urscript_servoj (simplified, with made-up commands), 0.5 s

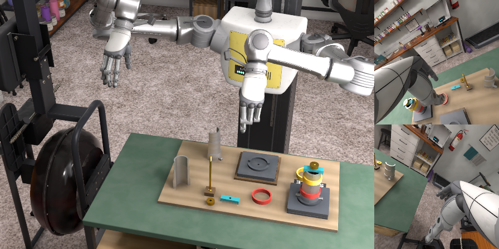R joints 75 75 -28 96 -102 99 -146, 594 -320 1121, 0 0 -100, 100 0 0, 104, tips 9 -10 133, 25 112 135, 7 113 135, -11 113 131. L joints 96 54 -60 105 70 -99 88, 692 139 1113, 6 -7 -100, -95 -32 -3, 27, tips 14 -20 134, 17 -79 136, 7 -47 80, -11 -43 72. Torso joints 570. Base. Camera 1946 521 2029, -75 -33 -58, -40 92 -1
right: servoj([1.3050, 1.3069, -0.4863, 1.6770, -1.7770, 1.7358, -2.5535])
right: rq_move(0)
right: set_thumb([0.009, -0.010, 0.133])
right: set_index([0.025, 0.112, 0.135])
right: set_middle([0.007, 0.113, 0.135])
right: set_ring([-0.011, 0.113, 0.131])
left: servoj([1.6675, 0.9366, -1.0555, 1.8327, 1.2141, -1.7283, 1.5340])
left: rq_move(190)
left: set_thumb([0.014, -0.020, 0.134])
left: set_index([0.017, -0.079, 0.136])
left: set_middle([0.007, -0.047, 0.080])
left: set_ring([-0.011, -0.043, 0.072])
set_torso([0.570])
set_base([0.000, 0.000, 0.0000])

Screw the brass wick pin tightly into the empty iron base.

left: servoj([1.6386, 0.8144, -1.1513, 1.7714, 1.0817, -1.7690, 1.8285])
left: rq_move(241)
left: set_thumb([0.015, -0.032, 0.133])
left: set_index([0.018, -0.060, 0.134])
left: set_middle([0.007, -0.047, 0.079])
left: set_ring([-0.011, -0.043, 0.071])
